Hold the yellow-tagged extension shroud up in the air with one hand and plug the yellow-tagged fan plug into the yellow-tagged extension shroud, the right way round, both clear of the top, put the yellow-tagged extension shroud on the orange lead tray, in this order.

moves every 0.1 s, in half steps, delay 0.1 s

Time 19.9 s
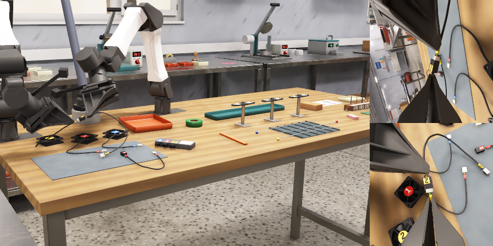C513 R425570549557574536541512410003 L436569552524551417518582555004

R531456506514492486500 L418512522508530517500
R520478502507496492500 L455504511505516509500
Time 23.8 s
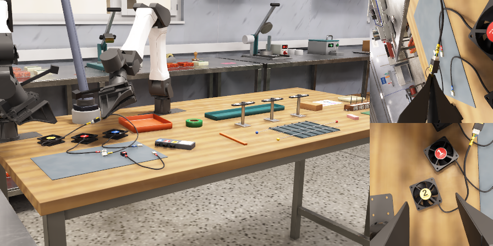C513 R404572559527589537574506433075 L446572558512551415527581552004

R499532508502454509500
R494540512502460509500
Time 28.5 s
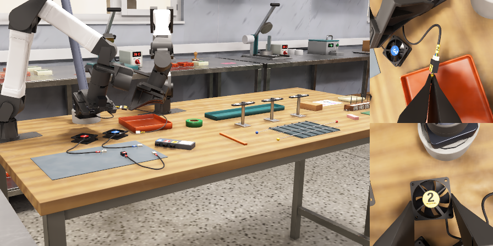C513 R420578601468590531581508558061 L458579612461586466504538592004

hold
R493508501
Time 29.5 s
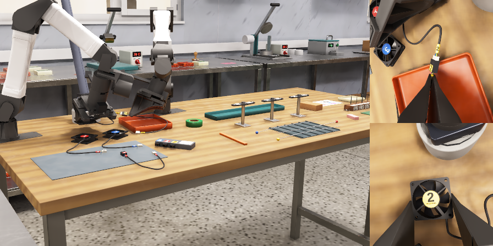C513 R420580602468589531580509559061 L458581613461586467504538592004

hold
hold
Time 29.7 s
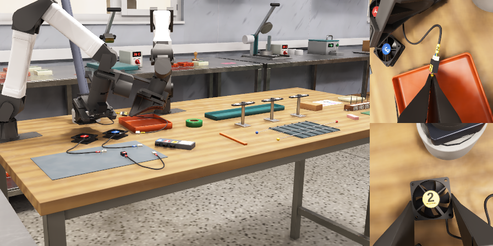C513 R420580602468589531580509559061 L458581613461586467504538592004

hold
hold
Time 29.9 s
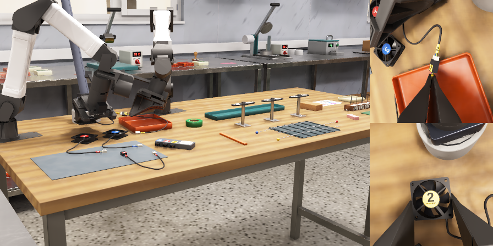C513 R420580602468589531580509559061 L458581613461586467504538592004

hold
hold
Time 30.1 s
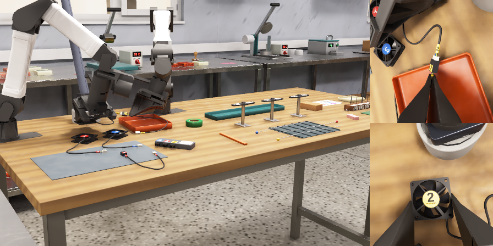C513 R420580602468589531580509559061 L458581613461586467504538592004

hold
hold
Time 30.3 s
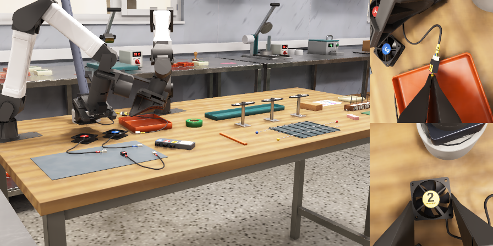C513 R420580602468589531580509559061 L458581613461586467504538592004

hold
hold
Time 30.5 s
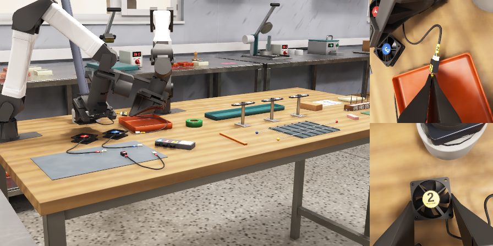C513 R420580602468589531580509559061 L458581613461586467504538592004

hold
R511508504498498501500 L515508509500498497500
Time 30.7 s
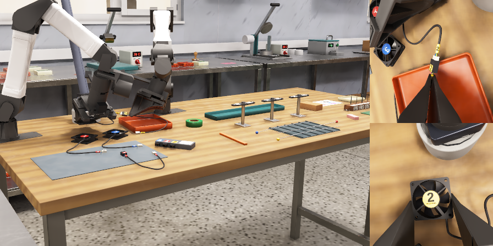C513 R420580602468589531580509559061 L458581613461586467504538592004

R525512508496498501500 L528512516501496492500
R530518512496496501500 L538516526501496489500
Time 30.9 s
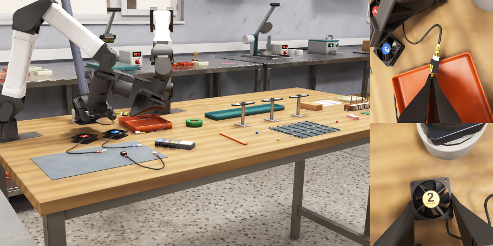C513 R421581602467589530580510559061 L460582613463586466504538593004

R528520513496496501500 L542518530503496487500
R521520514 L542528530505496491500
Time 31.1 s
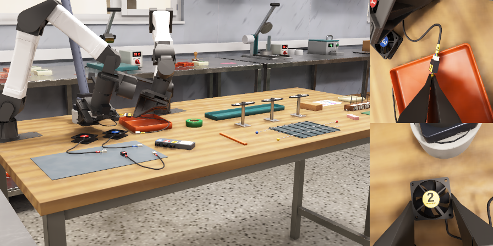C513 R423582603466590529579511560061 L463583615466588466504538593004

R514520512 L537532527508498494500
R503520507497500503500 L526528520507500499500
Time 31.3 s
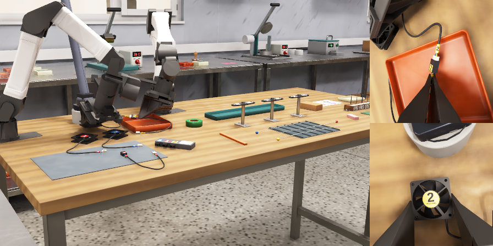C513 R424584604465590528579512561061 L467585617470589466503537593004

R497520505498500504500 L516522513505502503500
R494516502
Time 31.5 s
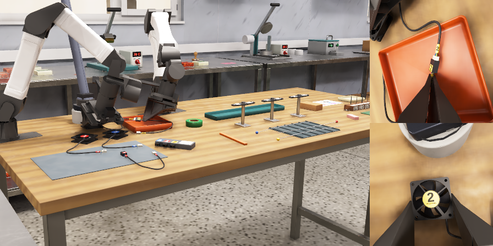C513 R425585604465590527579512560061 L469587618470590468503535594004

hold
hold
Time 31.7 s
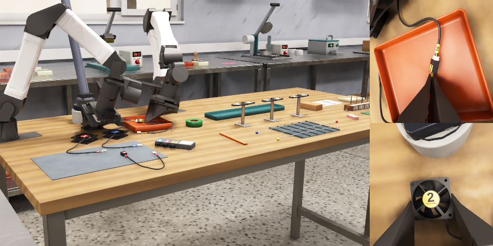C513 R425586605465589528579512560061 L470588618469589468503535594003

hold
hold
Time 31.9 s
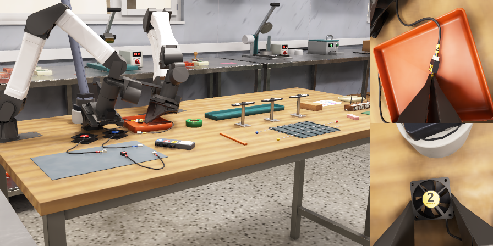C513 R425586605465589528579512560061 L470588618469589468503534594004

hold
hold
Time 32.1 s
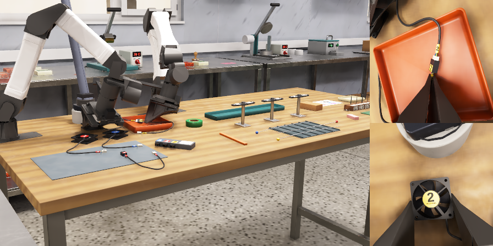C513 R425586605465589528579512560061 L470588618469589468503534594004

hold
R500502500498500501514 L499502498500500500512
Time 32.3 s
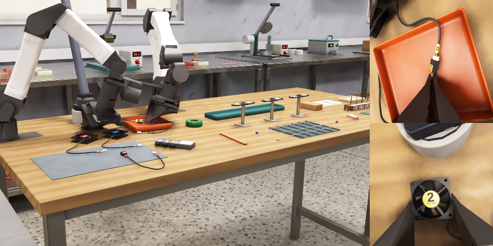C513 R425586605465589528579512560061 L470588618469589468503534594004

R505492496499502498500 L501496494
R509474492499502496500 L504478499500500500500
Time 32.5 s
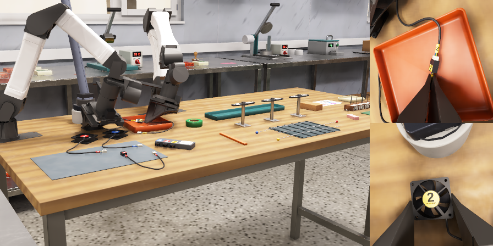C513 R425586604465589528579512560075 L470588618468589467503536593016

R514452489499500493500 L509456505497500500504
R516426482500502484500 L517430505
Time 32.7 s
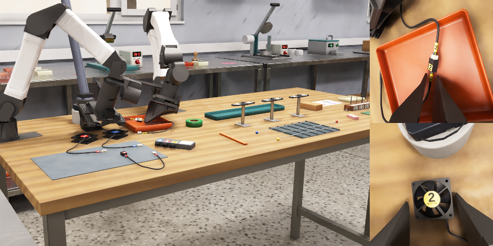C513 R425584604464589528579513560075 L470586619468589469503534594020

R513410474502506478500 L524412504494500499508
R500410472504510473500 L524408501
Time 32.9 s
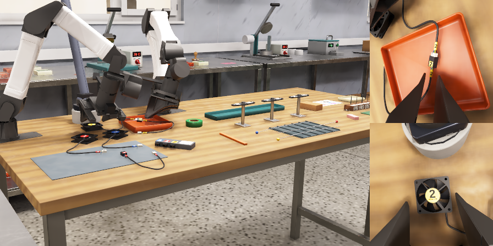C513 R426578602468591528580509559075 L472580619469589467503535593027

R490420472506512472500 L523412500497502500510
R486436476507510477500 L517432499498502501500
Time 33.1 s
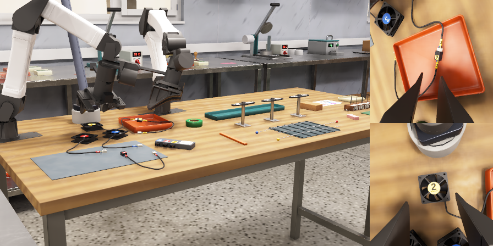C513 R426569600478593530582501557075 L474572619469589467503536593037

R485454481506506485500 L514452499501502502500
R488476489 L509474498503500503500
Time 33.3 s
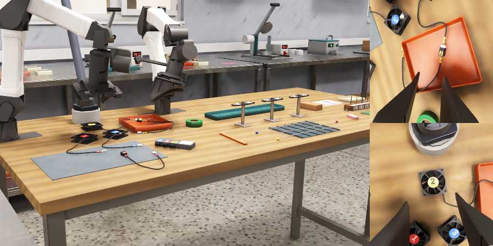C513 R425563597487594533584493554075 L476565620469589468504535594037

R491490495503502497500
hold
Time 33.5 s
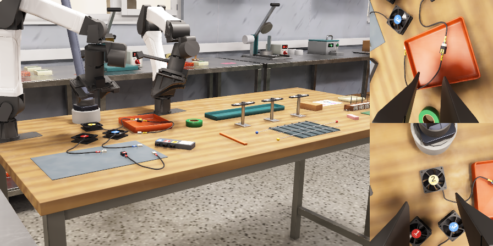C513 R425563597488594533584492553075 L476565620468590468503534594037

hold
R496494501
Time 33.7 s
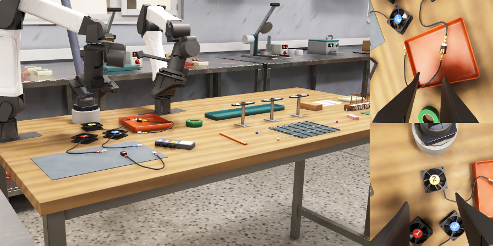C513 R425562596488594533584492553075 L476565620468590469503534594037

hold
R497496500502500499500
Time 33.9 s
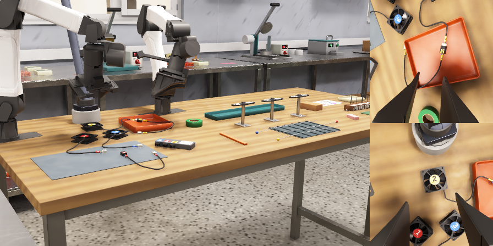C513 R425562597488594533584492553075 L476565620468590469503534594037

hold
hold
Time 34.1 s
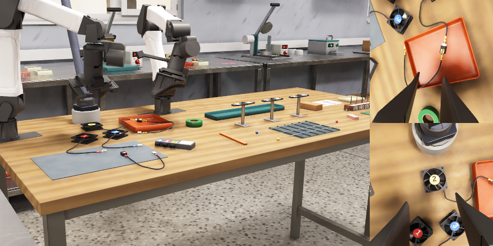C513 R425562596488594533584492553075 L476565620468590469503534594037

hold
hold
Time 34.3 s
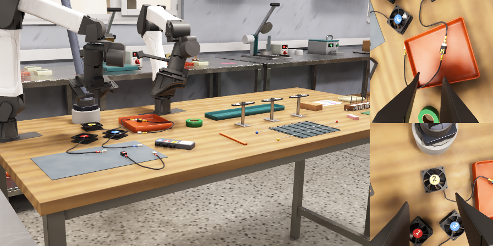C513 R425562596488594533584492553075 L476565620468590469503534594037

hold
hold
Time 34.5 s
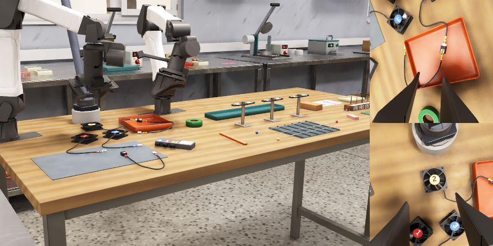C513 R425562596488594533584492553075 L476565620468590469503534594037

hold
hold
